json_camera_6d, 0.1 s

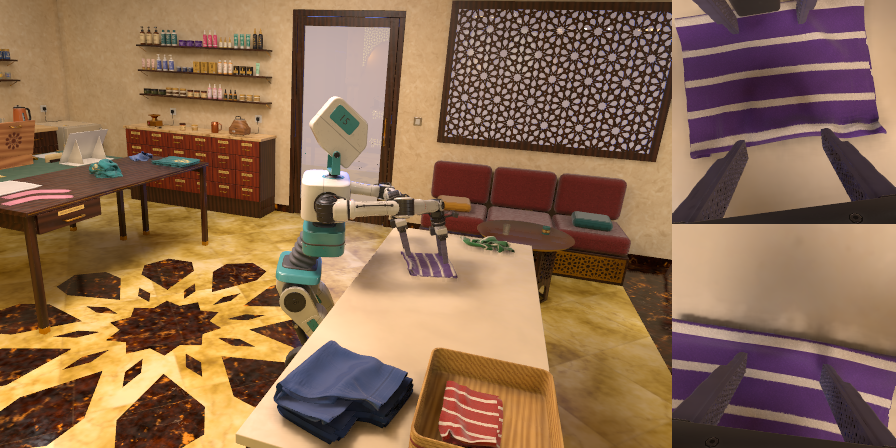R 508 157 2299, 19 93 30, 1 31 -95, 86. L 332 118 2285, 26 92 29, 1 30 -95, 86. Base. Camera 857, 5 -95 -30
{"right": {"position": [0.508, 0.157, 2.299], "rotation": [0.981, -0.188, -0.049, 0.011, 0.306, -0.952], "gripper": 0.086}, "left": {"position": [0.332, 0.118, 2.285], "rotation": [0.966, -0.249, -0.068, 0.010, 0.299, -0.954], "gripper": 0.086}, "base": [0.000, 0.000, 0.000]}

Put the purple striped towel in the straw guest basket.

{"right": {"position": [0.509, 0.167, 2.302], "rotation": [0.981, -0.188, -0.049, 0.011, 0.305, -0.952], "gripper": 0.086}, "left": {"position": [0.332, 0.118, 2.285], "rotation": [0.966, -0.249, -0.069, 0.009, 0.299, -0.954], "gripper": 0.086}, "base": [0.000, 0.000, 0.000]}
